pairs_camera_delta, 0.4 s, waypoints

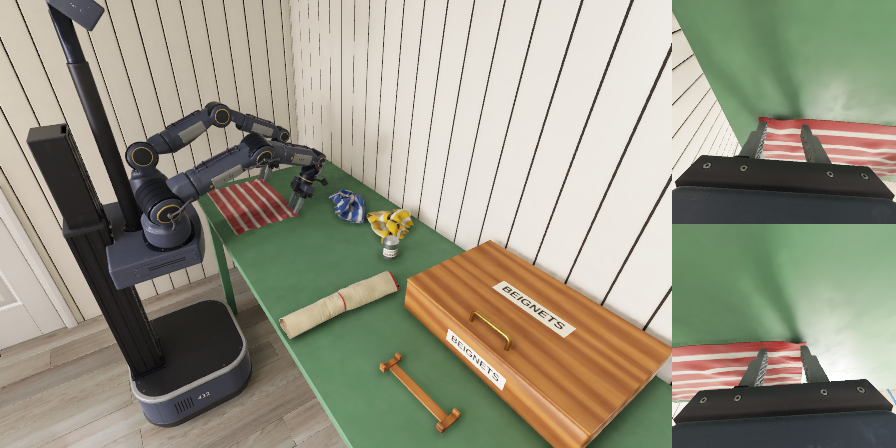R -177 -68 1519, -42 87 25, 53 46 -71, 46. L -353 -226 1765, -42 87 25, 53 46 -71, 48. Base. Camera 794, -1 -84 -55

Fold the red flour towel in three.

R: position x=-1 y=+7 z=+4 rotation rx=+0.0 ry=+0.1 rz=-0.1 | L: position x=-1 y=+6 z=+4 rotation rx=+0.0 ry=+0.1 rz=-0.1 | base forward=+0 left=+0 turn_left=+0.0
